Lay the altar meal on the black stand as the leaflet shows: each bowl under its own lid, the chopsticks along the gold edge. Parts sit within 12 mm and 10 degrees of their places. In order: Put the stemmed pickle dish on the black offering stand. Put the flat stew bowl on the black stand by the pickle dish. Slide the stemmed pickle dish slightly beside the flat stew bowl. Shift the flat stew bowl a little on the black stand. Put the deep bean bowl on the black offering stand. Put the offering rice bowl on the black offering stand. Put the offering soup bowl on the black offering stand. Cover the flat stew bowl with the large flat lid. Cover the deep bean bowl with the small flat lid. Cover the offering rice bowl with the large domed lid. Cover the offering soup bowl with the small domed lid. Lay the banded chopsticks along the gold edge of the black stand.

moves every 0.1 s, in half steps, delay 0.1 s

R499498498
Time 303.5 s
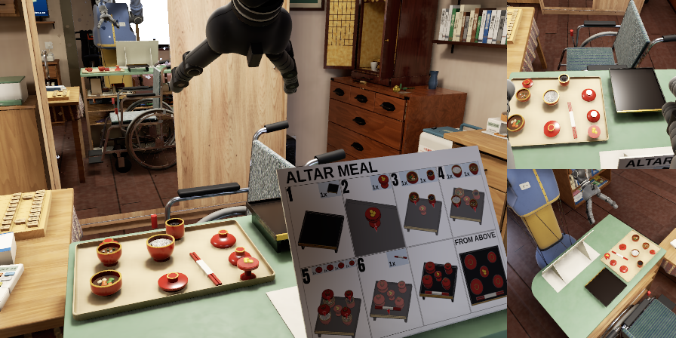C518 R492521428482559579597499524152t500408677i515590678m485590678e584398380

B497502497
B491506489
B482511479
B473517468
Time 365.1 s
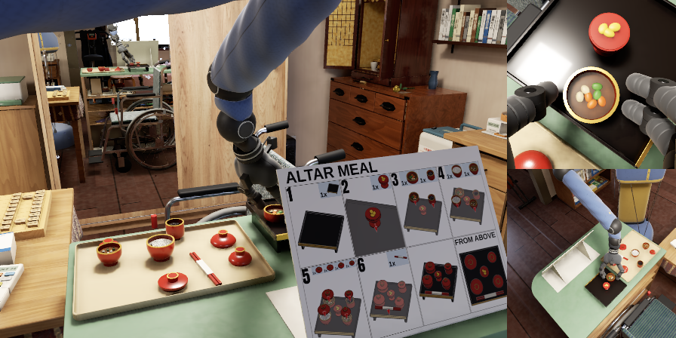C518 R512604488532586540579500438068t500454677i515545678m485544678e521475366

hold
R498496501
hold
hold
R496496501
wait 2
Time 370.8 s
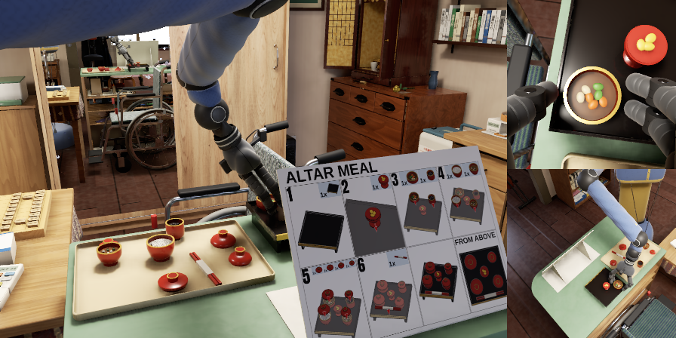C518 R507604506547586521541500409070t500454677i515545678m485548678e497483395

R491462497m500499500
R467458487500496500500m500497500
R439468477500490500500m500496500
R418482470500480500500
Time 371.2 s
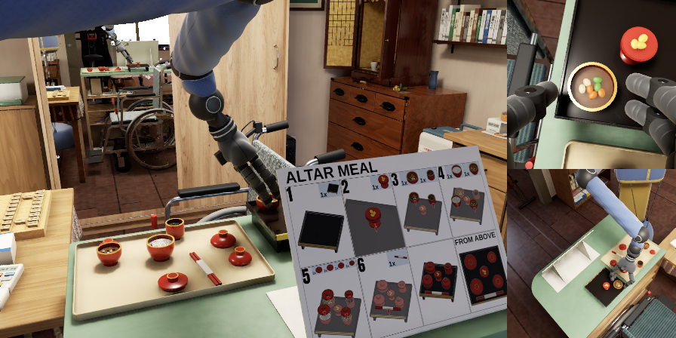C518 R501597503546585523545500411070t500454677i515545678m485547678e498477393

R410496466498470501500
R415500467498466501500
R422504469500464500500
R424506471501464502500e520492477
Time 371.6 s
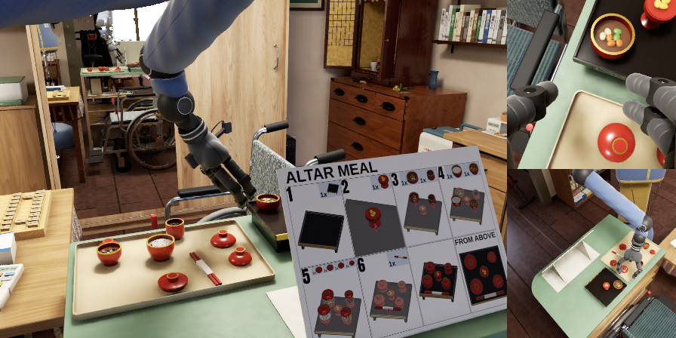C518 R483597497540585534565500424069t500454677i515545678m485545678e502473388

R426508470499464502500
R426506470499464502500
R424506471501464502500
R422506471501466502500
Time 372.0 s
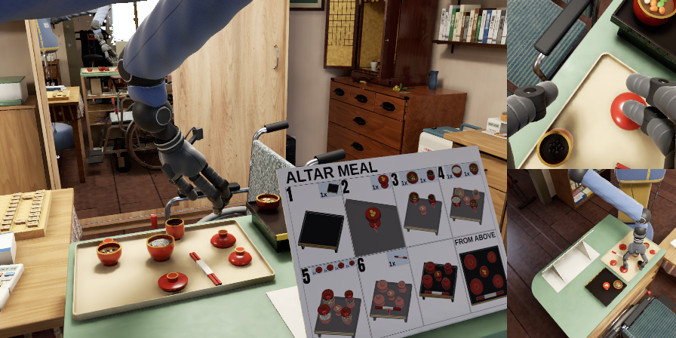C518 R467599490529585543583500444069t500454677i515545678m485545678e506471384

R426506470500470500500
R436504475498478501500
R451502482499484502500
R472500492e503502497
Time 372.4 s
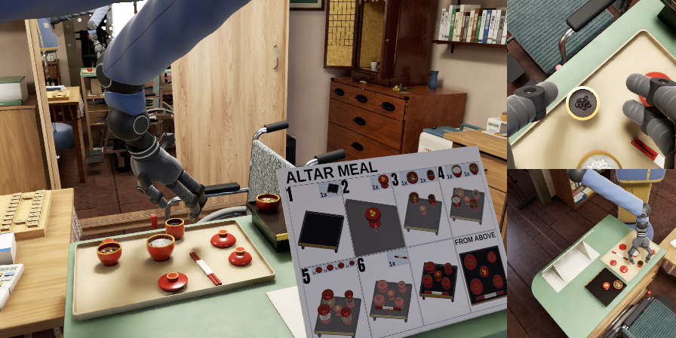C518 R453601485521586547591500459069t500454677i515545678m485545678e506472384

R491498497
hold
hold
hold
hold
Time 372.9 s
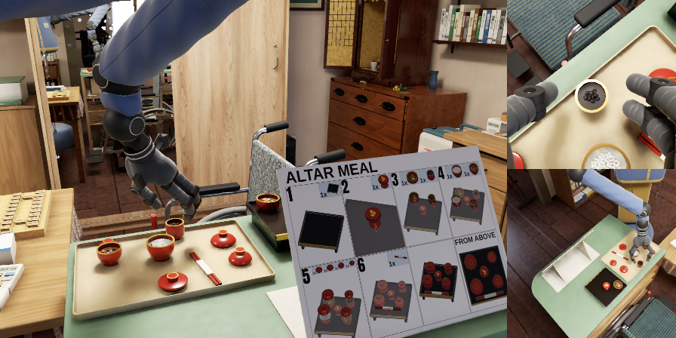C518 R452601485520586547592500460069t500454677i515545678m485545678e506471384

R498498499
R497498497
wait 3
R499514502t500505500i500495500m500495500
R499528502501500498500
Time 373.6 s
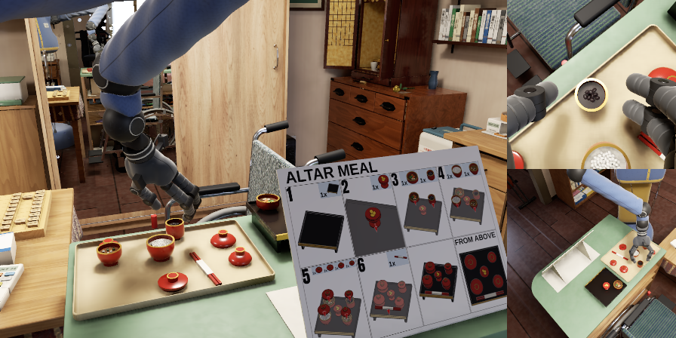C518 R452601485520586547592500460069t500454677i515545678m485545678e506472384

R499536502t500505500i500495500m500495500
R498534501t500504500i500496500m500495500
R498530499m500498500
R498520499m500497500
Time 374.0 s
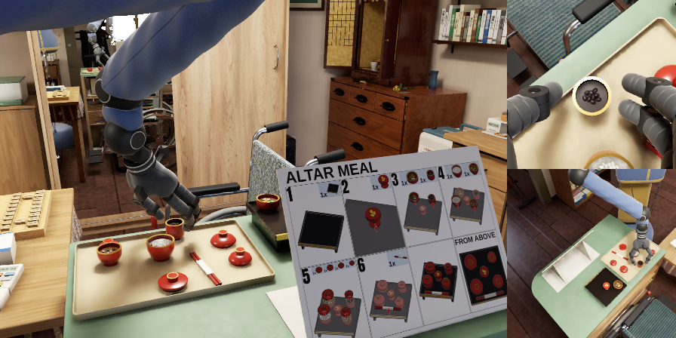C518 R453609485521586547592500460058t500459677i515539678m485539678e506478386

R498510499t500503500i500497500
Rt500501500i500499500m500499500
hold
hold
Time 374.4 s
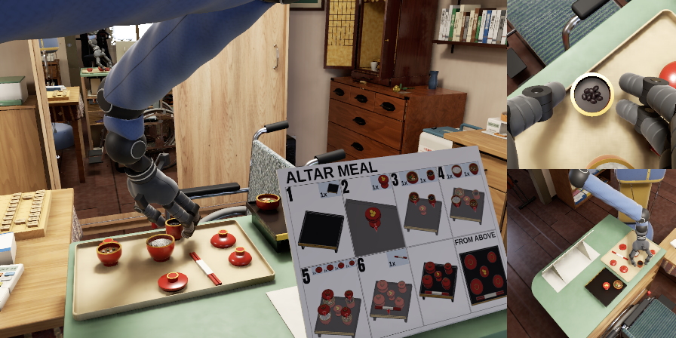C518 R453611485521585548592500460054t500462677i515537678m485538678e506479386

Rt500504500i500495500m500496500
Rt500505500i500494500m500495500
Rt500505500m500495500
Rt500505500i500494500m500495500
Rt500505500i500494500m500495500
Rt500505500i500494500m500495500
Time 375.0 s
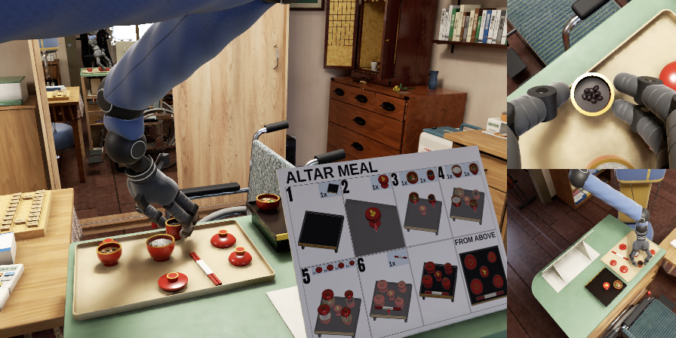C518 R453612485521585548592500460041t500468677i515530678m485532678e506479386

Rt500502500i500498500m500495500
Rt500500499m500495500
Rt500504499i500496499m500498500
Rt500507498i500494498m500497499
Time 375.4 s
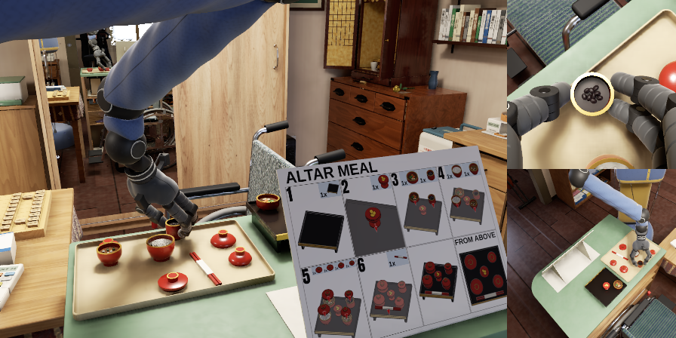C518 R453611485521585548592500460037t500468677i515528679m485528679e506479386

R498494501t500508498
R498478501
R505460503m500496499
R528450510
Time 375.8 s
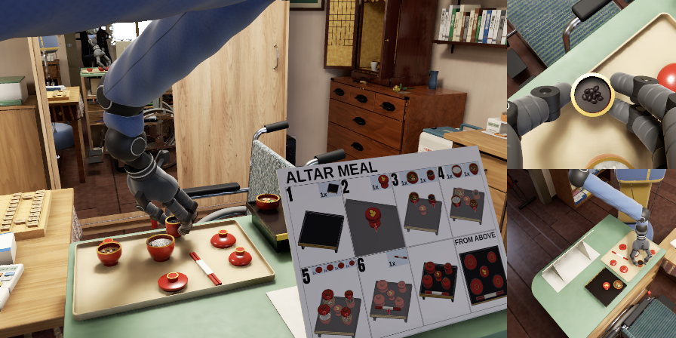C518 R453608485521585548592500460036t500470676i515528678m485529678e506476385

R554448519500502500500e519470471
R575452527500504500500
R587456532500506500500i500494499
R593460532500506500500t500507498m500495498
